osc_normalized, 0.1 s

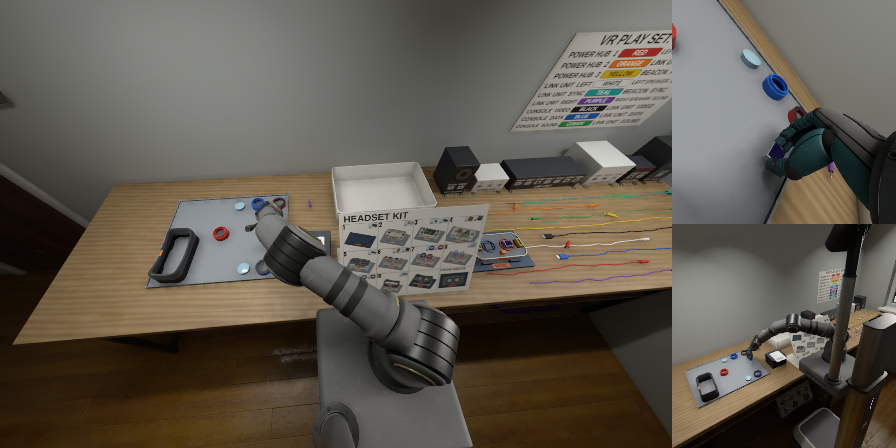R 545 339 810, 0 1 -100, 99 12 0, 19, tips 13 22 104, 18 54 105, 3 54 105. Base. Head -5 55. Camera 12 154 1539, 57 -5 -82, -9 -100 0

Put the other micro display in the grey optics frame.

[0.000, 0.001, 0.172, 0.000, 0.000, 0.000, 0.89, 0.000, 0.000, 0.000, 0.000, 0.000, 0.000, 0.000, 0.000, 0.000, 0.000, 0.000, 0.000, 0.000, 0.000]
